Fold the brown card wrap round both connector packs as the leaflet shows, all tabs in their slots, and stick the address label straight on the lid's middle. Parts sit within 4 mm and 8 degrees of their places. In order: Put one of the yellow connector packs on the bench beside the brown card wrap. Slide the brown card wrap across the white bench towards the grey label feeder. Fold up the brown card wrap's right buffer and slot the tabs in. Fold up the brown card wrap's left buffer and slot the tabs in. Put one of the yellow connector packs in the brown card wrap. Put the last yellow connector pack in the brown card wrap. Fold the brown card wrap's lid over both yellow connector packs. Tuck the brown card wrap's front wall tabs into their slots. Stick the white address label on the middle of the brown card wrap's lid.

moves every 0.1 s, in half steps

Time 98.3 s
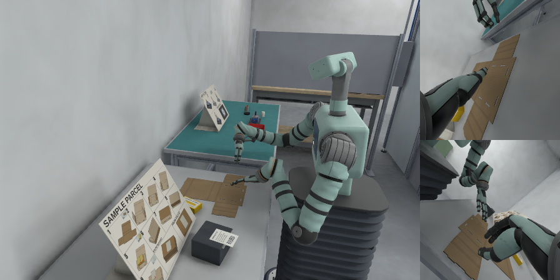C522 R538672604490591459479458412020t513523605i518556605m503555606e615659648 L545683545487599492578505438024t546413563i522381582m504373587e587674470

Lm500498498
hold
Li500500499
Li500499498
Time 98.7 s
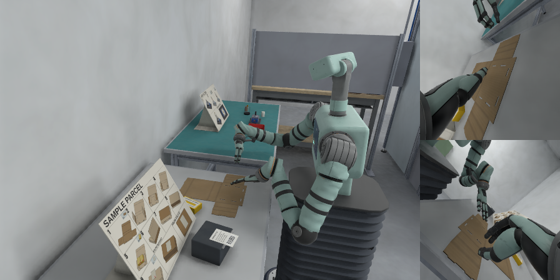C522 R538672604490591459479458412020t513523605i518556605m503555606e615659648 L545683545487599492578505438025t547413563i522380582m504371586e587674470

hold
L502500499i500499499
hold
L502498499
Li500498498
hold
Li500501500
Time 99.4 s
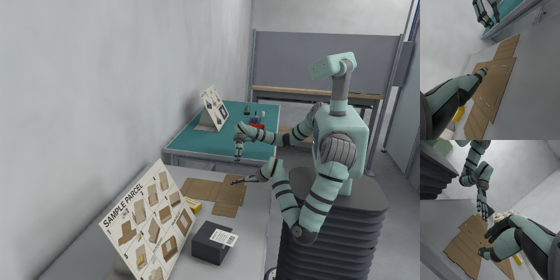C522 R538672604490591459479458412020t513523605i518556605m503555606e615659648 L545683545487599492578505438025t547413563i522379581m504371586e587674470

Lt509506503i499504505m500502502
Lt519527517i498513513m500510509
Lt512553532i497521516m500523515
Lt484573539i497522516m500527515
